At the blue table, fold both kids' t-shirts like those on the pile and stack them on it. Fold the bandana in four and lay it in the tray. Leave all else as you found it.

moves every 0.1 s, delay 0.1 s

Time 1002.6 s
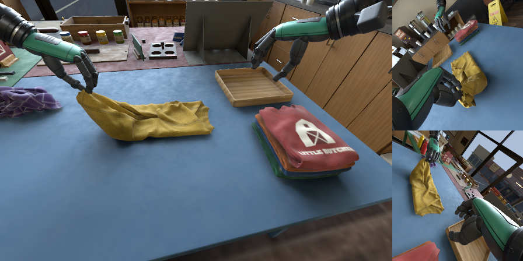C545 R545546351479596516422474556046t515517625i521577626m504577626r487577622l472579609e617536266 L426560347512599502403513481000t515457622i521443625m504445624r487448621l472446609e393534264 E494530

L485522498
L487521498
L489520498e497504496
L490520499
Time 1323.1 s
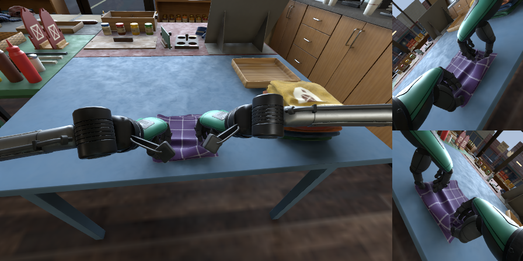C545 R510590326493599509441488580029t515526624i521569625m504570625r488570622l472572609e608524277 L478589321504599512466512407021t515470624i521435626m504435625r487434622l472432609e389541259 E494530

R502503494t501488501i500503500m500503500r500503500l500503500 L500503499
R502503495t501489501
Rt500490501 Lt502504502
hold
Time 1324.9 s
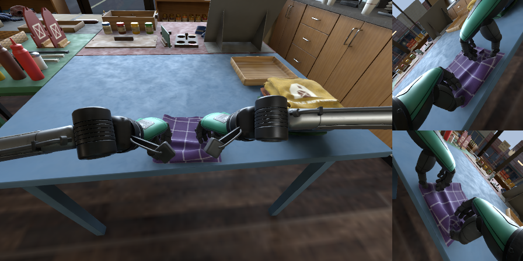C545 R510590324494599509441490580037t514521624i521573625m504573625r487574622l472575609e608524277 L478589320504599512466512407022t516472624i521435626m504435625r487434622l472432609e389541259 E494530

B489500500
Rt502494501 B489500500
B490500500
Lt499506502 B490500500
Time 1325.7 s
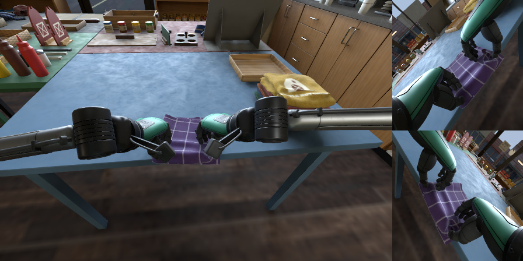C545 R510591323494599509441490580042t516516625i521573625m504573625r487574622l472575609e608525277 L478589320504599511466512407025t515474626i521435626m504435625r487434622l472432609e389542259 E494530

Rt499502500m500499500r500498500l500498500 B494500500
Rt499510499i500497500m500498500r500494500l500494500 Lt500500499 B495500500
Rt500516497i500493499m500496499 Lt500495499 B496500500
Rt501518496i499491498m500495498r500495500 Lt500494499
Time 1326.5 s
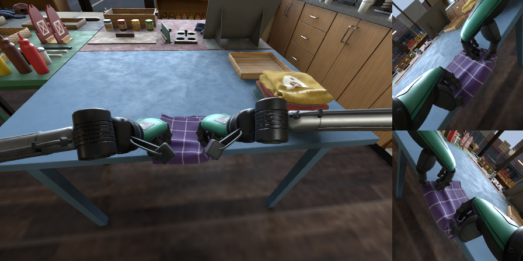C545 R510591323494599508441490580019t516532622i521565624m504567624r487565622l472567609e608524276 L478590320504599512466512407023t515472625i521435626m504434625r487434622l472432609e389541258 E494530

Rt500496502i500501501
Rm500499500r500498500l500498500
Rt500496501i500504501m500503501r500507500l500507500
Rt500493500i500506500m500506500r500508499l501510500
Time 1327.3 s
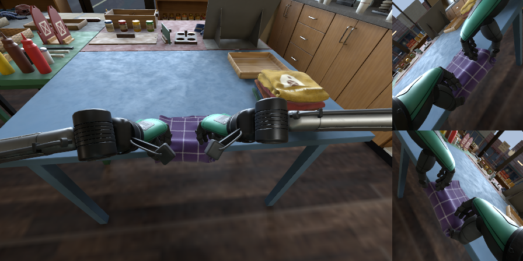C545 R510591323494599509441489580037t515521624i521573625m504573625r487572621l473575609e608525277 L478590320504599512466512407022t515472625i521435626m504435625r487434622l472432609e389542258 E494530

hold
Lm499498500
hold
L500500500
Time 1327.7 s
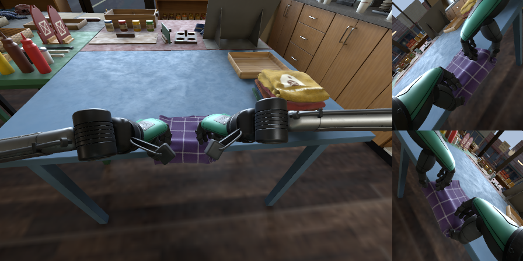C545 R510591323494599509441490580037t515521624i521573625m504573625r487573622l472575609e608525277 L478590320504599512466512407022t515472625i521435626m504434625r487434622l472432609e389542258 E494530

hold
hold
hold
Lm501500501
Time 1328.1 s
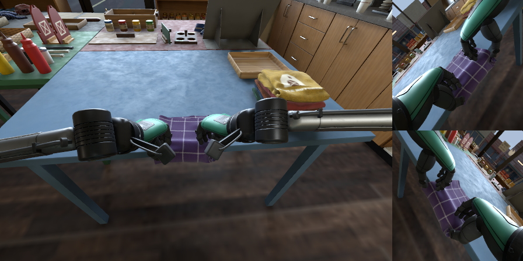C545 R510591323494599509441490580037t515521624i521573625m504573625r487573622l472575609e608525277 L478590320504599512466512407023t515472625i521435626m503434625r487434622l472432609e389542258 E494530

hold
hold
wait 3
R500500502 L500500502
R500500505 L500500504
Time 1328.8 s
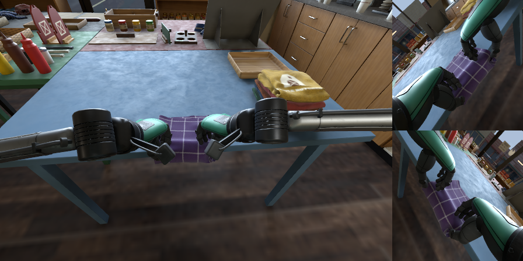C545 R510591323494599509441490580037t515521624i521573625m504573625r487573622l472575609e608525277 L478590320504599512466512407022t515472625i521435626m504434626r487434622l472432609e389542258 E494530

R499500507 L500501505
R499500508 L499501507m499500500
R499500509 L499501507
R499501509 L499501507
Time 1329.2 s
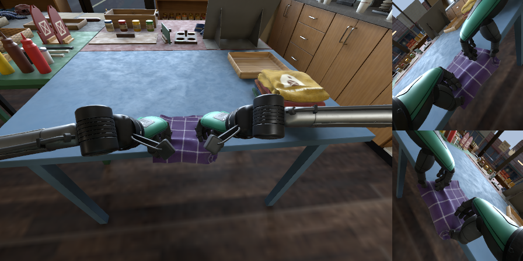C545 R510591326494599508441490580037t515521624i521573625m504573625r487573622l472575609e607525278 L478590323504599512466512407022t515472625i521435626m504435625r487434622l472432609e389542259 E494530

R499501508 L499501506m500499500
R499500506 L499501505m500498500
hold
L500501501
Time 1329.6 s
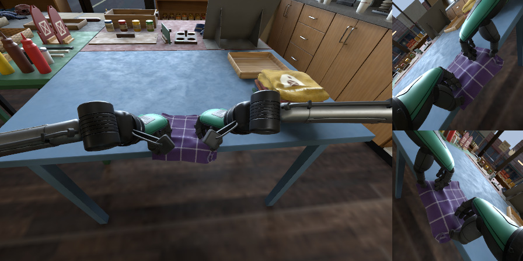C545 R510591329494599508441490580038t516520625i521573625m504573625r487573622l472575609e606525279 L478590325504599512466512407022t515472625i521435626m504435625r487434622l472432609e390542260 E494530

hold
Rt499502500
Li501499500m500498501
hold
Rt498501499i500501500m500501500r500501500l500501500 Lt500501499i501497499m501497501r500499500l500498500
R501499499503500502500 L499499499502500499500m501496501
R503497497505501504500t498500499i500503500m500503500r500503500l500503500 L499497497505500498500t500503500i500495500m500495502r500497500l500497500
R504496494508501506500t499499500l500503500 L498495495509500497500t500504500m500494501r500497500l500497500
R504496492510501507500t499498500i500503500m500503500r500503500l500503500 L498494493510500496500t500505501i499496501r500495500l500496500
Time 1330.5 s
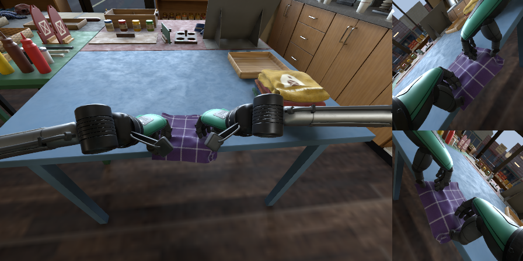C545 R510591329491599512442485580039t515520624i521574625m504574625r487575622l472576609e608526277 L477590325505599515466516407026t515473624i522432625m505432626r487433622l472430609e389542258 E494530

R503497491510501507500t501496500i500503500m500503500r500503500l500503500 L497496492511500495500t500504500i499497500m500497499r500496500l500496500
R503498491510500507500m500502500 L497497493511500495500m500499499
R504500492510500507500t501495500i500503500m500503500r500503500l500504500 L497499493511500496500t500504500i500496500m500497499r500496500l500496500
R504501491510500507500t500497500l500502500 L497501493511500496500t500503500i500498500m500498500r500498500l500498500
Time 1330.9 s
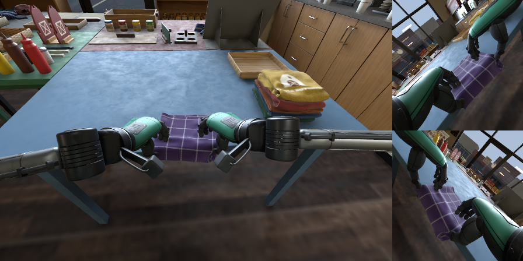C545 R511589326482595526445468577046t515517624i521578625m504578625r487578622l472580609e614531271 L476588322511595530468532411035t515478624i521428625m504427625r487428622l472426609e384545251 E494530

R503503490510500507500t500496500i500504500m500504500r500504500l500504500 L497503492511500496500t500506500i500495500m500495500r500495500l500495500
R503504490510500507500t500498500i500502500m500502500r500502500l500502500 L497504492511500496500t500503500i500498500m500498500r500498500l500498500
R504504491509500507500t500496500i500504500m500504500r500504500l500504500 L498504492511500496500t500506500i500494500m500494500r500494500l501494500
R504505491510500507500t500498500i500502500m500502500r500502500l500501500 L498505493511499495500t500502500i500498500m500498500r500498500l500498500
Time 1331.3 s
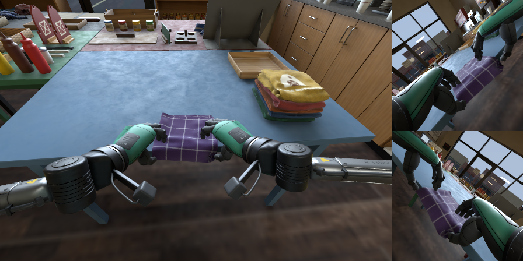C545 R512590323472587540450452572054t515513624i521581625m504581625r487582622l472585609e618538264 L475588320516588545470548418044t515483624i521424625m504423625r487423622l472421609e381549244 E494530

R503505493510500506500t500495500i500505500m500504500r500505500l501502500 L498505494511500495500t500506500i500494500m500494500r500493500l501496500e497508487
R501506495510500506500t500498500i500502500m500502500r500502500 L498506496511500496500t500502500i500498500m500498500r500498500l500498500e498508489
R501506498510500507500t500495500i500504500m500505500r500504500l500504499 L499506498512500496500t500507500i500494500m500494500r500493500l501495500e500510491
R501508499511500508500t500498500i500501500m500502500r500501500l500502500 L500507499513500495500t501502500i500498500m500499500r500499500l500497500
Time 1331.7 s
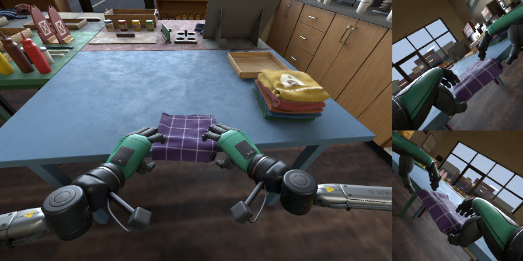C545 R513592320464578552455437564061t515509624i521585625m504585625r487586622l473587609e620543259 L475590318521578559473563427054t514488624i521419625m504418625r487418622l473417609e380553238 E494530

R500509499512500508500t500495500i500504500m500504500r500504500l500502499 L500508500513500495500t501507500i500494500m500494500r500494500l500496500
R499509499512499508500t500498500i500502500m500501500r500502500 L500509501513499495500t500502500i500498500m500498500r500499500
R499509500511499508500t500496500i500505500m500504500r500505500l500503499 L501508502513499495500t500506500i500494500m500494500r500494500l500496499
R499508501511500507500t500499500i500502500m500502500r500502500e492512509 L502508502512500495500t500502500i500498500m500498500r500498500
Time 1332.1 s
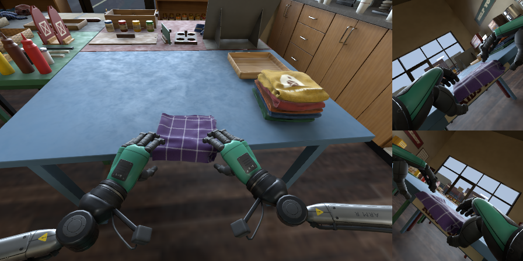C545 R513595320456564563464423552069t515505624i521589625m504589625r487589622l473588610e619548259 L475594318526564572478577440064t515493624i521414625m504414625r487413622l473412609e381559236 E494530

R498507502510500506500t500497500i500503500m500503500r500503500l499506498 L502506503511500496500t500504500i500496500m500496500r500495500l500495499
R498504503508500505500 L502504503510500497500m500497500
R496502506506500505500 L502502505508500497500
R494500509505500504500 L503501507506500498500i500499500
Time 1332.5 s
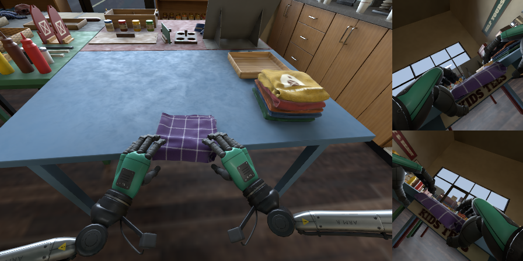C545 R512597321450550571471413541074t514502624i521592626m504591625r487592622l472593608e616553262 L476595320529550582483587453072t515497624i521410625m504410625r487409622l472407608e384565236 E494530

R493499512504500503500 L503500508505500498500
R494499512503500502500 L503499508503500499500
R496499507502500501500 L502499505
L501499501501500500500
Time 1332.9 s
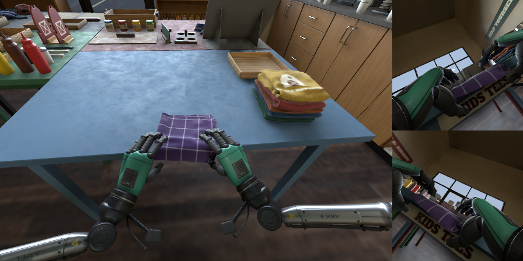C545 R510597326448543574476410535075t514502624i521592625m504592625r487593622l472594608e613556266 L477596323531543585486590460073t515497624i521409625m504409625r487408622l472407608e386568238 E494530

hold
hold
R501499500t501502500i500498500m500498500r500498500l500498501 L500499500t500498500i500502500m500503500r500502500l500502501
R501498499t501506501m500499500r500495500l500496501 L500497499t500496500m500501500r500505500l500505502
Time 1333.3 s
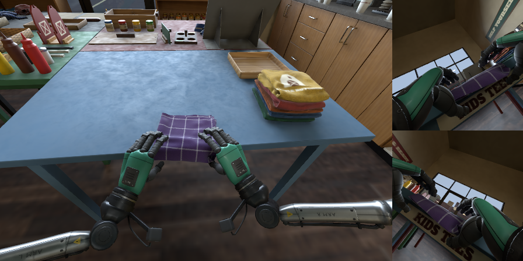C545 R509597326448542574476409534075t514502624i521592625m504592625r487593622l472594608e612556267 L477595323531542585486591461074t515497624i521409625m504409625r487408622l472407608e387568238 E494530

R501496499t500504500m500498500r500499500l500498501 L499496499t500498500i500502500m500502500r500501500
R501496499t500506500i500495500m500495500r500496500l500495501 L499497499t500495500i500505500m500505500r500504500l500504501
R500496499r500495500 L500497499t500495500i500505500r500504500l500504500
R500497499t500505500i500495500m500495500r500496500l500494500 L500497498i500505500m500505500
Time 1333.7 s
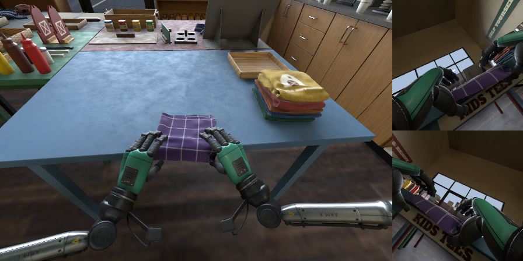C545 R510596326448542574476409534068t515507624i521589625m504589625r487590622l472590609e613556266 L477594323531542585486591460068t515494624i521412625m504411625r487411622l472412610e386568238 E494530

R501497499t500504500i500495500m500495500r500495500 L499496498t500496500i500505500m500505500r500504500l500503500
R501497499t500505500i500495500m500495500r500495500l500496500 L499497499i500502500m500501500r500506500l500504500
R501496499t500504500i500495500m500495500l500497500 L499497499t500492500i500504500m500502500r500506500l500505500
R501496499t500504500i500495500m500495500r500495500l500495500 L500497499t500497500i500504500m500504500r500503500
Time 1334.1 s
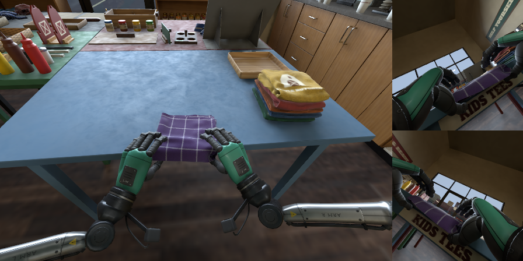C545 R510594326448542574476409535056t515512624i521583625m504583625r487583622l472584609e614555265 L477593322531542585486591460056t515489624i521418625m504417625r487417622l472416609e386567237 E494530

R500496499t500504500i500495500m500495500r500495500 L500496499t500496500i500505500m500505500r500504500l500504500
R500497499t500504500i500495500m500495500r500495500l500495500 L500496499t500496500i500505500m500505500r500505500l500504500
R501497499t500504500i500495500m500495500r500495500 L499497498i500505500m500505500r500506500l500504500
R501496499t500504500i500495500m500495500r500494500l500495500 L499497498t500496500i500505500m500505500r500506500l500504500
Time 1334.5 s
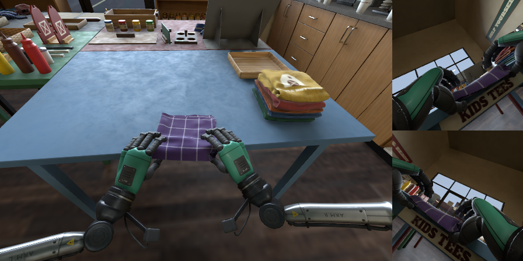C545 R510593325448542574476409535046t515516624i521577625m504577625r487577622l472578609e614555265 L477592322531542585486591460046t515484624i521423625m504422625r487423622l472422609e385566237 E494530

R500496499t499502500i500499500m500499500r500494500l500495500 L499497499t500496500i500505500m500505500l500504500
R501495499t500508499i500497499m500499499r500495500l500495500 L500497499t500496500i500505500m500505500r500505500l500504500
R501495498t500515498i500495499m500498499r500496500l500496500 L500496498t500496500i500505500m500505500l500504500
R501496498 L499496498t500496500i500505500m500505500r500506500l500505500
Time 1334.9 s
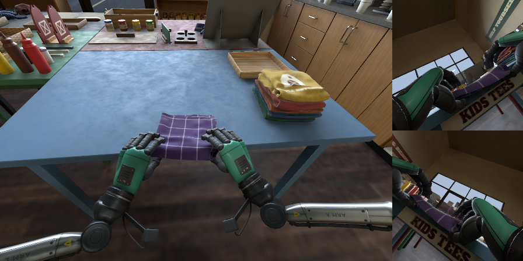C545 R510592325448542574476409535043t516515625i521573625m504573625r487570622l472572609e615554264 L477591321531542585486591460035t515479624i521429625m504428625r487429622l472427609e385566236 E494530

R500497499t500515497i500493499m500496499r500498500l500498500 L499497499t500495500i500505500m500505500l500505500
R500497500t500510498m500496500r500497500l500497500 L499497500t500495500i500505500m500505500r500505500l500505500
R501497500t500511498i500494499m500495500r500497500l500497500 L500497499t500495500i500504500m500505500l500504500e499496502
R501497500t499506499i500497500r500496500l500496500 L500497499t499495500i500505500m500505500r500505500l500505500
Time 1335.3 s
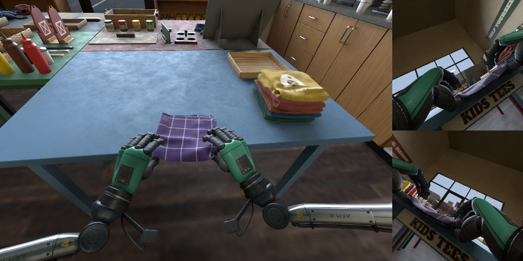C545 R510590324448542574476409535023t517529623i521565624m504569624r487567622l472569609e615553264 L476589321531542585486591460024t516474625i521435625m504434625r487435622l472433609e384565236 E494530

R501497500t499508498i499496499m500496499r500497500l500497500 L500497499t499495500m500505500
R500498500t500507498i499495499m500496499r500496500l500496500 L499497499t500495500
R500498500t500504499i500496500m500496500 Lt500496499i500502499m500501499r500505499l500505500
Rt500503500r500497500l500497500 Lt501491498i500505499m500503499r500506500l500506500
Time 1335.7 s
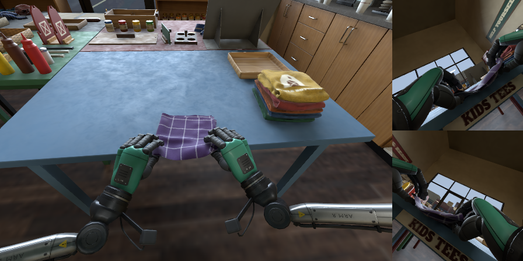C545 R511589324448542574476409535009t516538621i520560623m504564624r487563622l472565609e616553263 L476588321531542585486591460013t515468625i521440625m504440625r487440622l472438609e384564236 E494530

Rt500502500i500498500m500497500r500497500l500497500 Lt500499500i500500501m499500500r500499500l501500500
Rt500504500i500497500m500497500r500497500l500497500 Lt500500501i500500501m500502501r501500500l501500500
Rt500504499i500496499m500497499r500497500l500497500 Lt499500500i500500499m500500501r500502500l500502500
Rt500505499i500496499m500497500r500497500l500497500 Lt501491497i500506498m500503499r500505500l500505500
